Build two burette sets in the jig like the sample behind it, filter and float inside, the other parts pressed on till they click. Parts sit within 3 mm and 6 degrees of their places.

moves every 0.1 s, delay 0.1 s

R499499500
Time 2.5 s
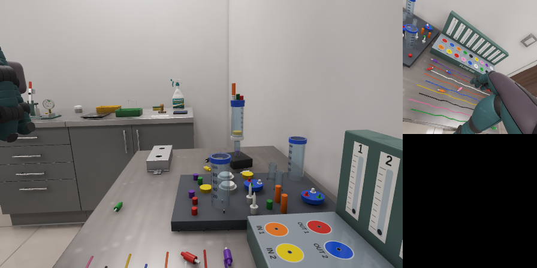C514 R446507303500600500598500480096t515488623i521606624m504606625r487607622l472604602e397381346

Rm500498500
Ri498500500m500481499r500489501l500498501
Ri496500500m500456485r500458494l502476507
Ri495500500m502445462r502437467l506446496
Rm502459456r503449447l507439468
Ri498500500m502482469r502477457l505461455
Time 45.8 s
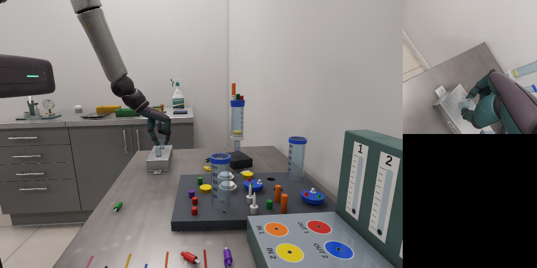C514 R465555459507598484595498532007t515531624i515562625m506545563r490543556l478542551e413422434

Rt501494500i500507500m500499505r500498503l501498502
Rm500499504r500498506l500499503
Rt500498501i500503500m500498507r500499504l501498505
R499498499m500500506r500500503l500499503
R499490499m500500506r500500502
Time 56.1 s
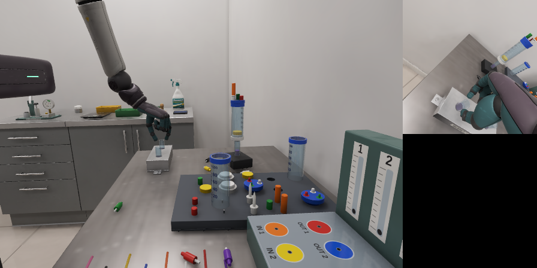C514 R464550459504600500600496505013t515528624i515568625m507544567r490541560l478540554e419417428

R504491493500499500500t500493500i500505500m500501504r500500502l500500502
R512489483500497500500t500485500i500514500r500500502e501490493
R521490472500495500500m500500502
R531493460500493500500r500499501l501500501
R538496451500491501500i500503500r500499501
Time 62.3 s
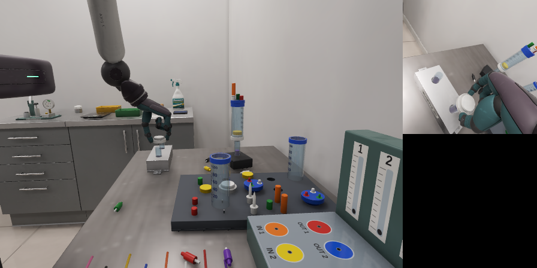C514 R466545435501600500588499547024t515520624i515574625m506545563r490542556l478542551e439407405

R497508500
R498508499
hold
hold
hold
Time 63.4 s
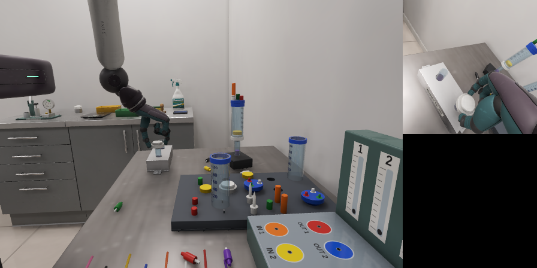C514 R465549436501600501588499547026t515518624i515575625m506545563r490542556l478542551e442411406

Ri500506500m500499507r500497503l500500503
Ri500503500m500498507r500499506l500499504
Rm500500506r500499504l501497504
R499496500m500500505r500500503l501498505
R499491500r500500502
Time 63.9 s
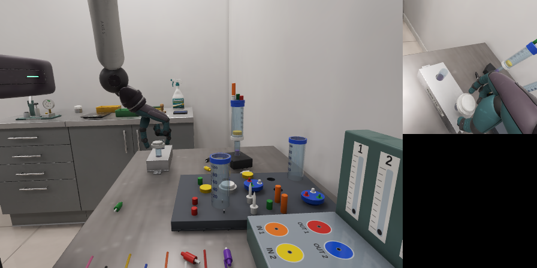C514 R465549436501600501588499547034t515513624i515581625m506543570r490540561l478540555e442411406

R501485501t500503500i500497500r500500504l500500503
R505481502t500509500i500492500m500500499r500500502l500500501
R510482505500500501500t500503500i500497500m500500501r500500502l500500501
R516486508t500509499i500492499m500500499r500500499l500500499
R518492509t500498500i500502500m500500501r500500501l500500501
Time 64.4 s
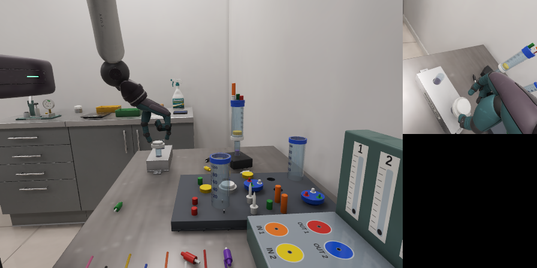C514 R467544437500600501588499547026t515518624i515576625m506543573r490540565l478539559e439406405

R517498509501500501500
R512501506
hold
hold
hold
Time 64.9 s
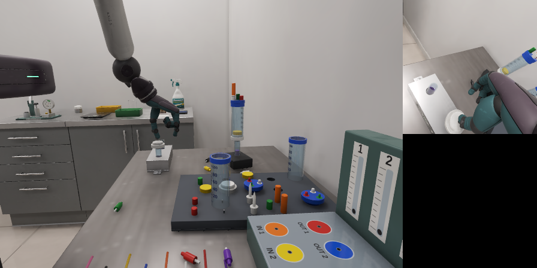C514 R473543440499600502588500547029t515517624i515577625m506543574r490540566l478539560e439406404

hold
R499502499
R499504498
R499506498
R499507499
hold
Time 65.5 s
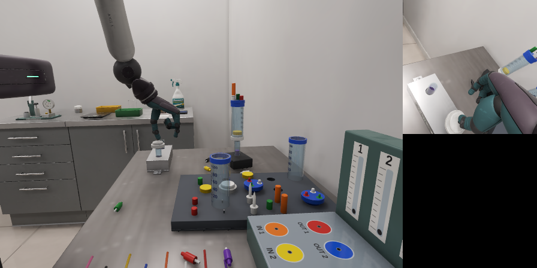C514 R473544440499600502588500547029t515516624i515577625m506543574r490540566l478539560e440407404

hold
hold
R499505499
R499509499t499500501
R498513498
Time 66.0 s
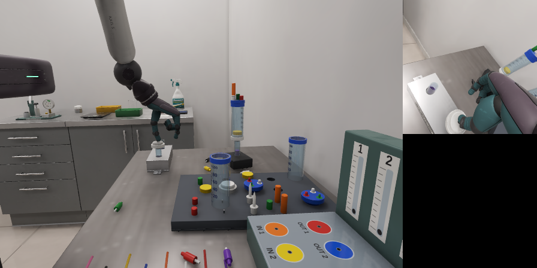C514 R473545440499600502588500547029t516516624i515577625m506543574r490540566l478539560e441408404

R498516498t499499501
Rt499498501
hold
R497511497t499498501
R497506496500499498500
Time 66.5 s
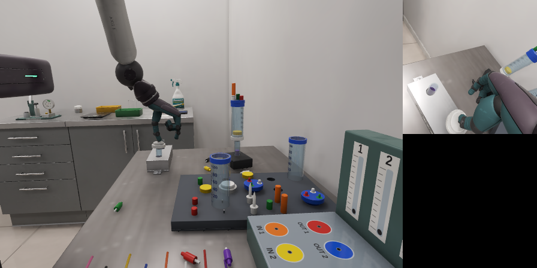C514 R473546441497600502588501547028t515517624i515577625m506543574r490540566l478539560e441409405

R497503496
R498501496t500497501
R498500497
hold
hold
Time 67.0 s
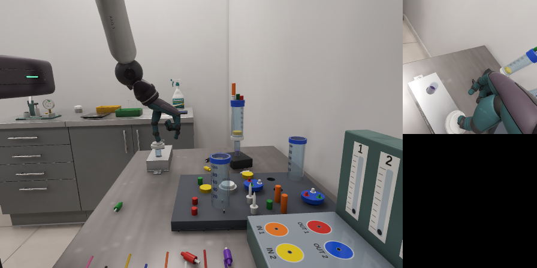C514 R473545440498600501588501548030t515515625i515577625m506543574r490540566l478539560e441408404

Rt499500500
hold
hold
R499500499t499501500
R499499499
R499498499
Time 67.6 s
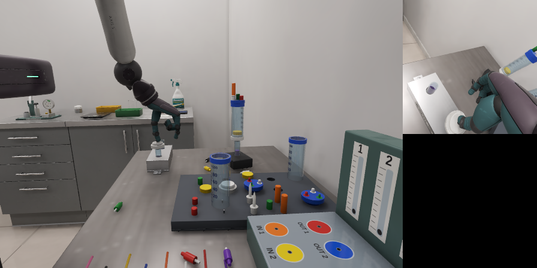C514 R473545440499600502588500548030t515515625i515577625m506543574r490540566l478539560e441408404

R499495498
R499489497500499499500
R502481494500497499500t500497500i500504500
R509473485500492500500
R517467475500486500500
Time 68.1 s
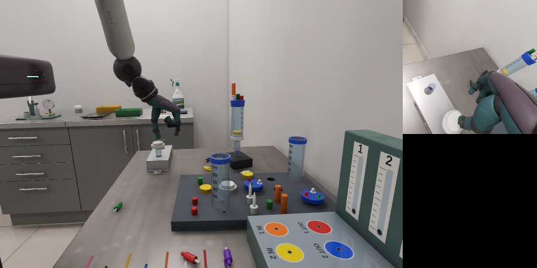C514 R474542439499600502587500549032t514515625i515579625m506543574r490540566l478539560e440406403

R524464463500481500500
R529463455500478500500
R531464453500478500500
R531466453500478499500
R531468454500479499500
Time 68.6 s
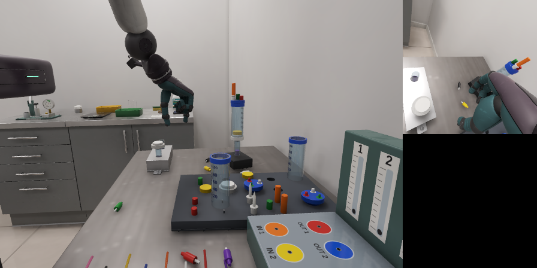C514 R484528425498600501571500571034t514513625i515581625m506543574r490540566l478539560e445397374

R531470453500479499500
R533471451500479499500
R536472448501478499500
R539474444501478499500e493555403
R540480441501477499500
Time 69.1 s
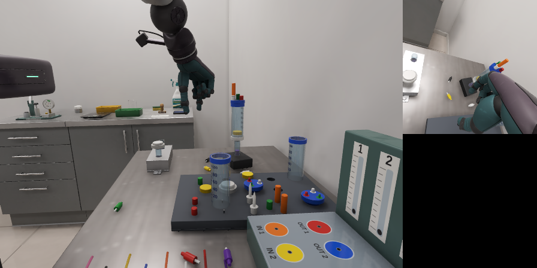C514 R498517407499600500546500589034t514513625i515581625m506543574r490540566l478539560e448405331

R538490443501477500500
R533507449501478500500
R528525457501479500500
R520544468500478500500
R514558477500477500500
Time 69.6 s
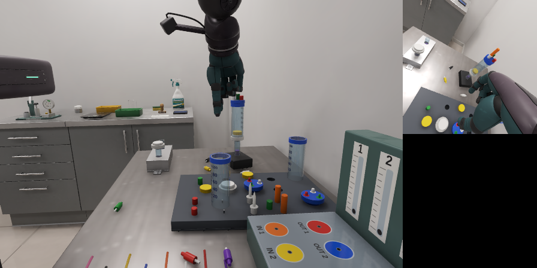C514 R513518386499600501517499599034t514513625i515581625m506543574r490540566l478539560e449429307

R508567487500476499500
R504570492500476499500
R501568496500476499500
R499564498499478499500
R499557499499481500500
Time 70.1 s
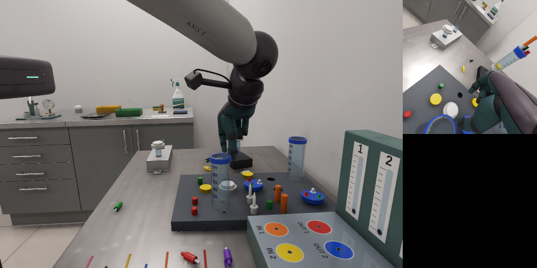C514 R516544381500600501484499599034t514513625i515581625m506543574r490540566l478539560e457453309

R498549500499485500500e511541520
R499537500e507532515
R498527500e503522509
hold
hold
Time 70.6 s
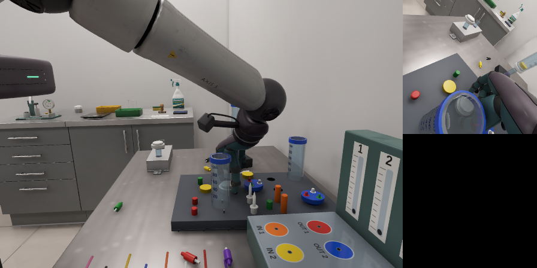C514 R516561381499600500468499595034t514513625i515581625m506543574r490540566l478539560e461469316

R499502500
hold
Rt501499499
R499501499501500500500t501501499i500498500
R499500500t501506500i500495500l501500499
R500500500t501512499i501489499m500500498r500501498l501500497
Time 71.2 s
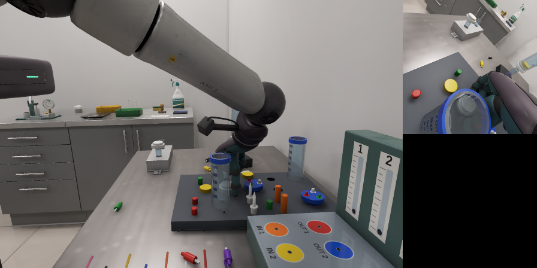C514 R516562381499600500468499595034t515513624i515581625m506543574r490540566l478539560e462470316

Rt501518498i501484498m500500497r500500497
Rt500499500i500503500m500500499r500500499l500500499
Rt499495501i499507501m500500502r500500502l500500502
Rt500501500i500498500
Rt500509499i501489499m500500499r500500499l500501500
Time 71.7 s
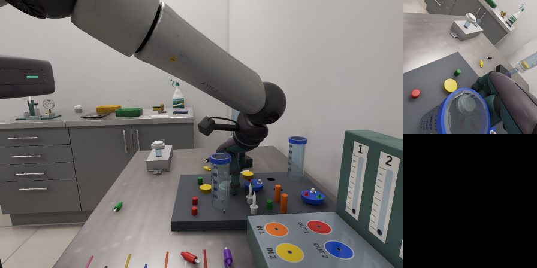C514 R516562382499600501468499595028t516517624i515578625m506543573r490540565l479539559e462470316

Rt500515497i501482497m500500497r500500497l500500497
Rt500516497i501485497l501500497
R499498500t501517497m500500497r500500497l501501498
R499492500i502485497m500500497r500500497l501501498
R498484502m500500497l500500498
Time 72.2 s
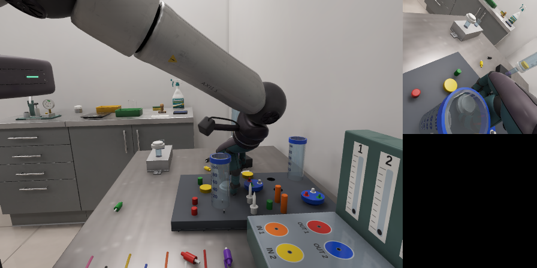C514 R516562381499600501468499595023t515519624i515573625m506543570r490540562l479540556e462470316

R495479507m500500497r500500497l500500498
R490478515500501500500
R483479527500502500500m500500497r500501497l500501498
R476481539500503500500
R471483549500503500500
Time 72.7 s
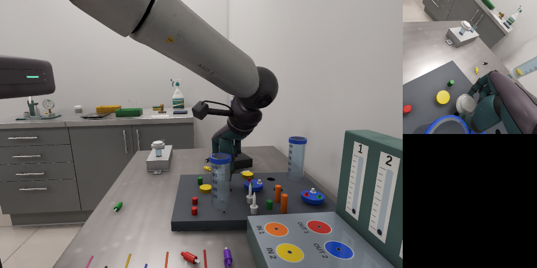C514 R513554387500600501469499595023t515520624i515573625m506543565r490541558l479541553e461464315

R467485554500503500500m500501498r499501499l500501498
R466486557500503500500
R465487558500504500500
R465488558500504500500m500501499r500501499e511482524
R465488558500504500500e512484528
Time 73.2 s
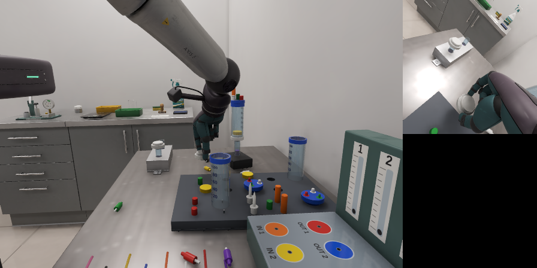C514 R501549407499600500473500596024t515520624i515573625m506544563r490542557l478542551e464455320

R465488558501504500500e512482532
R464488559501503500500e512479537
R464489558501503500500e512478544
R464489558500503500500e510476547
R465489558500504500500e508476551
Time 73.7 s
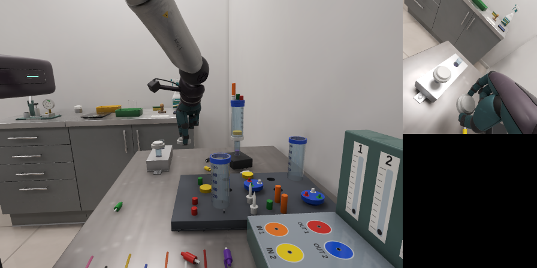C514 R486545433499600500479500598024t515520624i515573625m506545562r490542556l478542551e469447334

R466490557500504500500
R467492555
R469494550501503500500
R474497543
R479500534500502499500
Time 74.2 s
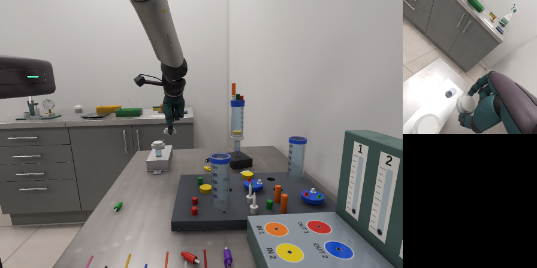C514 R473542455499600500483500599024t515520624i515573625m506545562r490542556l478542551e471438356

R485505523500502499500
R490508513
R495507506
hold
hold
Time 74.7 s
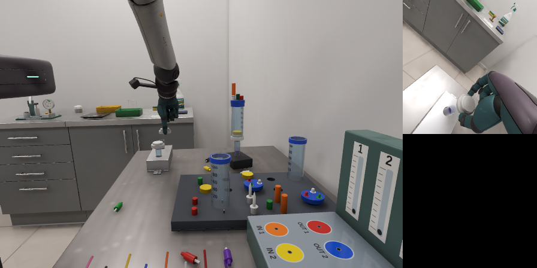C514 R468544463500600500485500599024t515520624i515573625m506545562r490542556l478542551e470436368

hold
R494500494
R490501489
R489504486
R491507488
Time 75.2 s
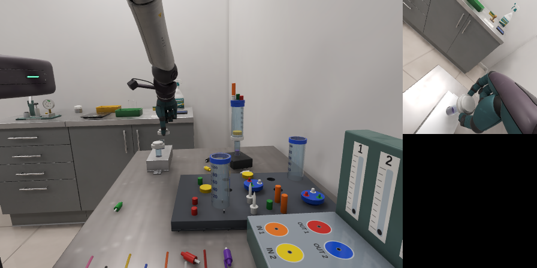C514 R466545461500600500485500599024t515520624i515573625m506545562r490542556l478542551e470435368

R494509492
R496509496
R498508498
R498508498
hold
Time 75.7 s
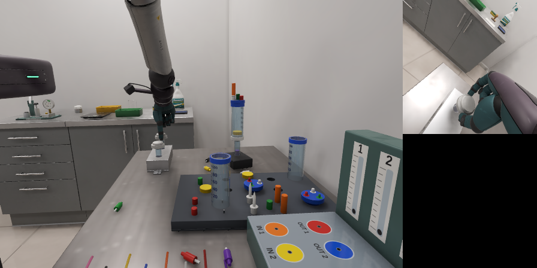C514 R465548459500600500485500599024t515520624i515573625m506545562r490542556l478542551e470436367

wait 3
Rt501508499i501492499
Rt500499500i500499500
Rt500498500i500502500
Rt500496500i500504500
Rt500494500i500507500m500499503r500499502l500499501
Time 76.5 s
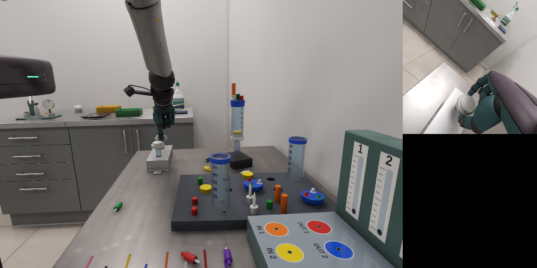C514 R465549458500600500485500599027t515517624i515575625m506545562r490542556l478542551e470437367

Ri500506500m500499506r500497503l501497503
Rt500497500m500500507r500498506l501498505
Rm500500506
R499496500m500500505r500500503l500500502
R499491500m500499504r500500502l500500503
